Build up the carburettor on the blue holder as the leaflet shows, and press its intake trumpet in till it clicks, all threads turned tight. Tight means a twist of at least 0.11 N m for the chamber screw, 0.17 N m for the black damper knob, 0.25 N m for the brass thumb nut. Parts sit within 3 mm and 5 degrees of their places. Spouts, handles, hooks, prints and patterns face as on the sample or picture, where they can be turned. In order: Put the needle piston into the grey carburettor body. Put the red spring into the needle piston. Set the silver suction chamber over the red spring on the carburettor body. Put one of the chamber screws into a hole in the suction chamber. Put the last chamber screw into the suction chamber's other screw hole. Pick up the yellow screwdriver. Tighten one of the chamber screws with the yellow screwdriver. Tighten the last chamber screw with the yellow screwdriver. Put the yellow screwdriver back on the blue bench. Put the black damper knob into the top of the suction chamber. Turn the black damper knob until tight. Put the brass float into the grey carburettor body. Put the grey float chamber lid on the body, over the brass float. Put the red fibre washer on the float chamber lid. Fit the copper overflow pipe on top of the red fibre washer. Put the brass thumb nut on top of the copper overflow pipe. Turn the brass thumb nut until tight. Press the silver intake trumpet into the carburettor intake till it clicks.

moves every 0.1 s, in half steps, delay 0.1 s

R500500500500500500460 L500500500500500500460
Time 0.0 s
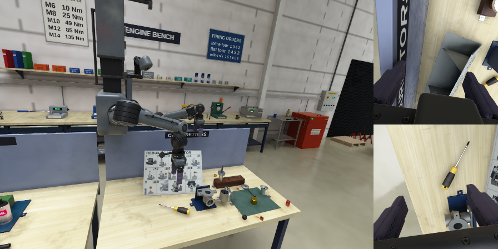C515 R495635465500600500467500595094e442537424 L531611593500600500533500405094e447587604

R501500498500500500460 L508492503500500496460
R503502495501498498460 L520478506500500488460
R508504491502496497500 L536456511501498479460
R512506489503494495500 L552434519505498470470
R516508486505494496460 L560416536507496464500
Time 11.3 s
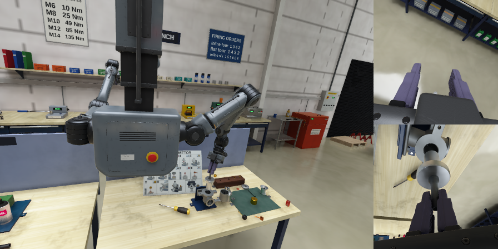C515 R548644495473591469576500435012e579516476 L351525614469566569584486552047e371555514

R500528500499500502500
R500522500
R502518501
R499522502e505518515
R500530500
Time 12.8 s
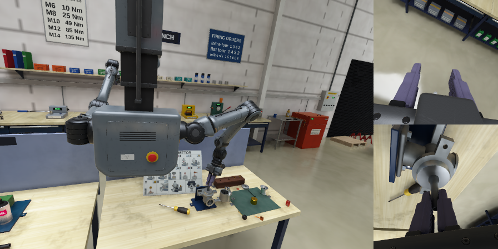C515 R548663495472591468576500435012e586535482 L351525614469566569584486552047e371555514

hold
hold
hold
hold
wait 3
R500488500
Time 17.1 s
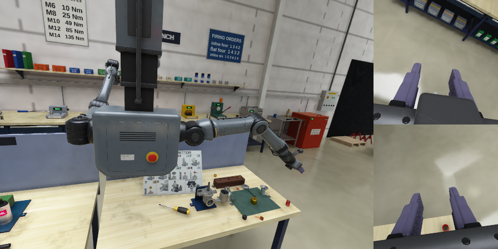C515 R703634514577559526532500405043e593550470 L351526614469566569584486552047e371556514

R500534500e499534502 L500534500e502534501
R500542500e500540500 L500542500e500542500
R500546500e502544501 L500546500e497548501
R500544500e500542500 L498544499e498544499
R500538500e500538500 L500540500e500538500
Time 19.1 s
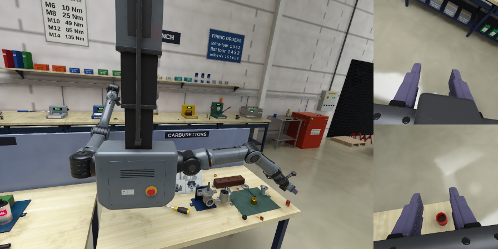C515 R703677514577559526532500405043e594592470 L351569614469566568584486552047e370599514

R500520500e498524499 L500520500e503520499
R500510500 L500508500
L500500500
hold
hold
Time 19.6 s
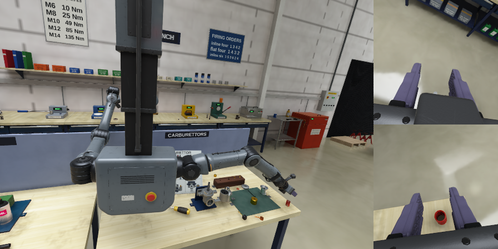C515 R703680514577559526532500405043e593595470 L351572614469566569584486552047e371601514

hold
R500522500
R500542500
R498550499
R500544500
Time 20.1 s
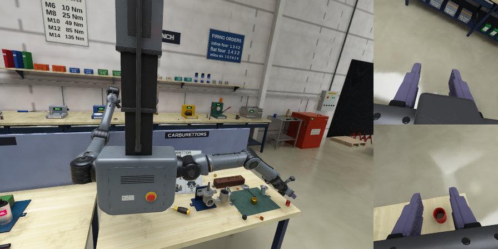C515 R703687514576559526532500405043e594601470 L351572614469566569584486552047e371601514

R500526500
R500508500
hold
hold
R499520502500498500500
R499540502
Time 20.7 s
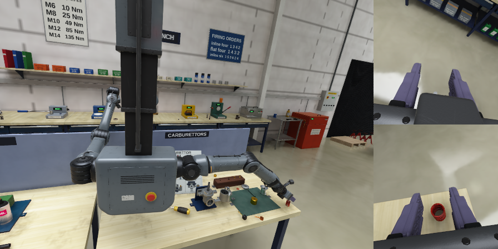C515 R703693515576559527533500406043e594606470 L351572614469566569584486552047e371601514

R499550502
R501544503500500500478
R499528502
R500510500
R502502501
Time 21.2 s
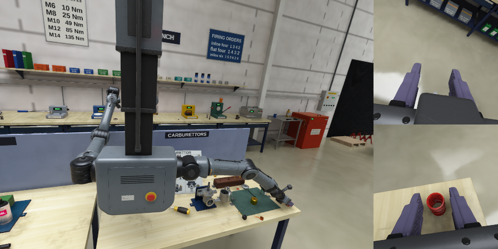C515 R703701515576559527533500406043e594616470 L351572614469566569584486552047e371601514

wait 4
R500500500500500500495
hold
hold
R500488500
R498476496
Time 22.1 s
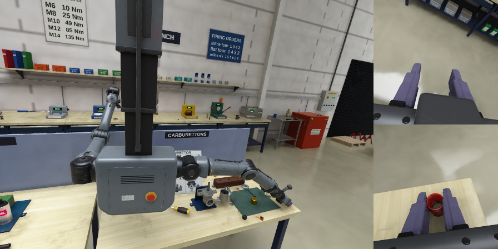C515 R703701515576559527533500406025e594615470 L351572614469566569584486552047e371602514

R485462486
R466458471
R444466450500498500500
R424476430
R415482421
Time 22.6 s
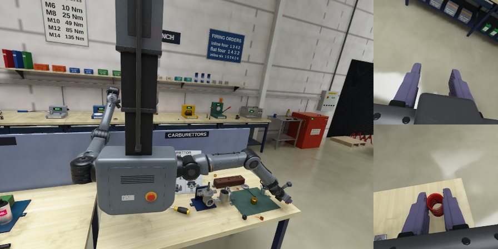C515 R694691507576558527534500406025e592591470 L351572614469566569584486552047e371602514

R413484420
R413486420
R413486420
R412486422
R414484423
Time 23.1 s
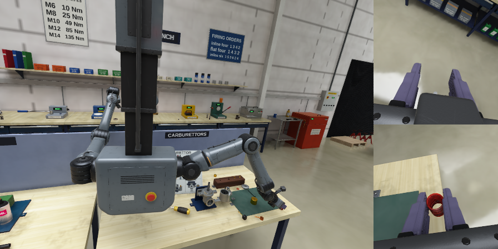C515 R669687485576559527534500406025e586573470 L351572614469566569584486552047e371602514

R422486429
R433488438500500500500
R450492456
R470496473500502500500
R485498486
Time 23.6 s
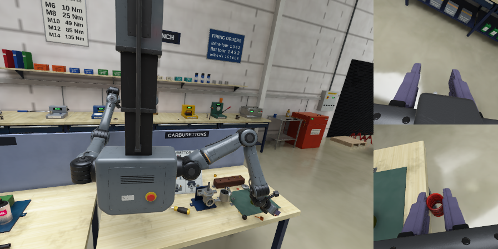C515 R651683469576559527533500406025e583568470 L351572614469566569584486552047e371602514

hold
hold
hold
R499498502 L500496500
R499488502e503488499 L500486500e500488500
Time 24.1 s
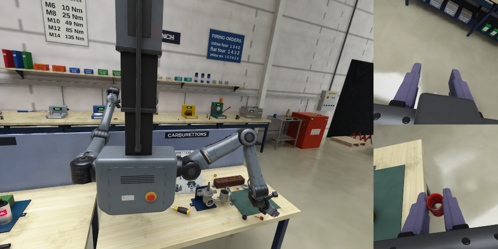C515 R650683468577559526533500405025e583568471 L351572614469566569584486552047e371601514

R500472500e503472499 L500472500e500474500
R502458501e501460498 L500460500e500460500
R502450501e497454501 L500452500e503450499
R500448500e496452500 L502448501e503448499
R500456500e498458499 L502456501e500456500
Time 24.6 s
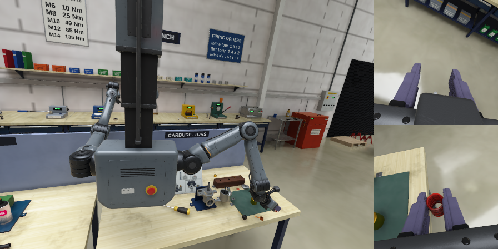C515 R650671468577559526533500405025e583556471 L351560614469566569584486552047e371590514

R500462500e500462500 L500462500e500462500
R500462500e502464501 L498462499e500462500
R500460500e500460500 L500460500e500460500
R500460500e501460498 L500460500e500460500
R500460500e501460498 L500460500e500460500
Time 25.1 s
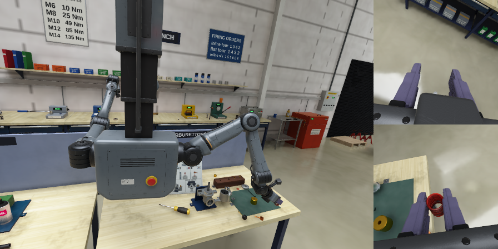C515 R650660468577559526533500405025e583545471 L351549614469566568584486552047e371578514

R500460500e502462501 L500460500e500460500
R500466500e504466500 L500466500e497468501
R500478500e507478497 L500480500e497480501
L500494500
hold
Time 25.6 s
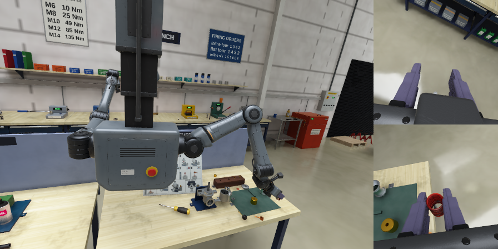C515 R650653468577559526533500405025e584538470 L351542614469566568584486552047e371571514

hold
hold
hold
B501501500
B507503501
B518506503
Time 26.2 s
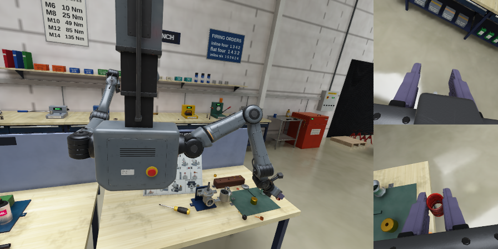C515 R649653468577559526533500405025e583538471 L351542614469566568584486552047e370571515

B529509505
B539512506
B547515507
B553517508
B558519509
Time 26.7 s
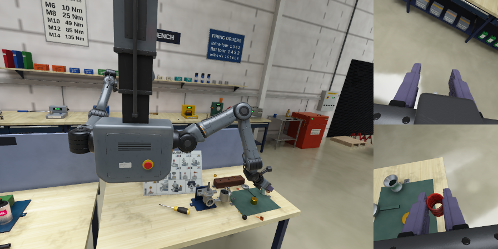C515 R637653495576559528535500406025e571538495 L335542633467566568583486554047e357571533

B561520510
B561520510
B559519509
B556518508
B551517508
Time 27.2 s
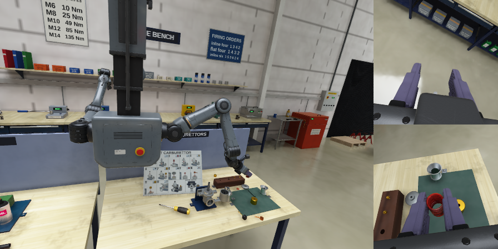C515 R619653529575559531538500408025e552538530 L313542657465566567581486557047e337571560

B544515507
B536511506
B526508504
B515505502
hold
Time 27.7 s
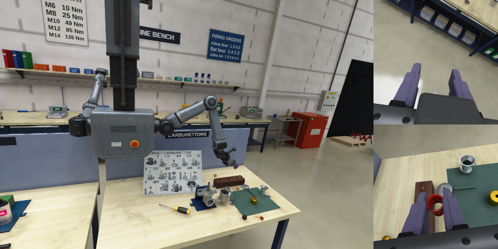C515 R607653552574559532540500408025e541538549 L297542673463566566580486558047e325571575

hold
hold
hold
hold
hold
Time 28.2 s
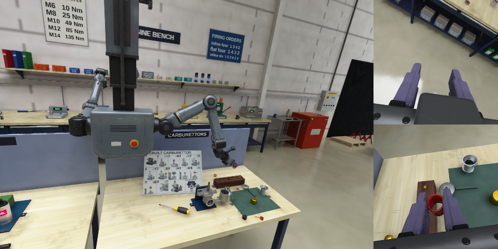C515 R607653551574559532540500408025e541538548 L297542673463566566580486558047e325571574

R490500489507510514500
R478500479518524531500
R468500468524536544500
R459500460527544553500
R456498457527552558500
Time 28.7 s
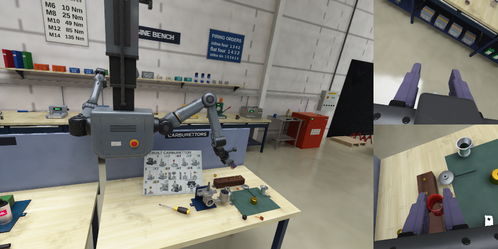C515 R600653545561575527512525404025e537530545 L297542673463566566580486558047e325571575

R456498457523556557500
R454498456518558557500
R454498456515562555500
R454496456510566551500e488482490
R453496458504566550500
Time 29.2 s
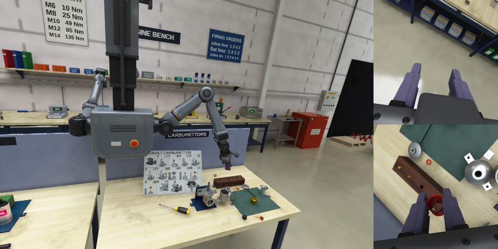C515 R588652534532593517450532420025e532522540 L297542673463566566580486558047e325571575

R453496455497566548500
R453494455494568546500
R454494456489570543500
R454492456483570541500
R452492457477570540500
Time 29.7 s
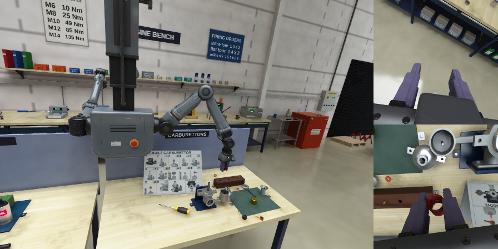C515 R575651522495600504405497470025e532521536 L297542673463566566580486558047e325571575

R453490455472570539500
R454490456467568536500
R454490456462566533500
R453490458456564531500
R454488456451560528500
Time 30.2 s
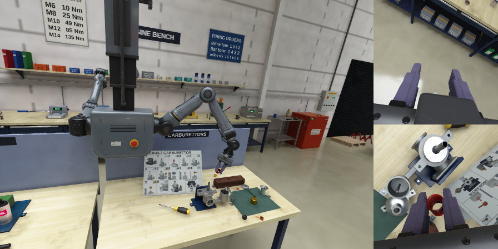C515 R562648510459591489415466539025e536525533 L297542673463566566580486558047e325571575

R454488456448556526500e522534517
R454490456443554525500e526542522
R455496455440552523500
R459504460439546520500
R471518472455530514500
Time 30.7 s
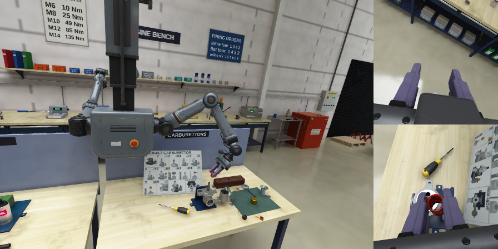C515 R550646498430567477457486589025e543537537 L297542673463566566580486558047e325571575

R484528485476516508500
R494520494489506502500
hold
hold
hold
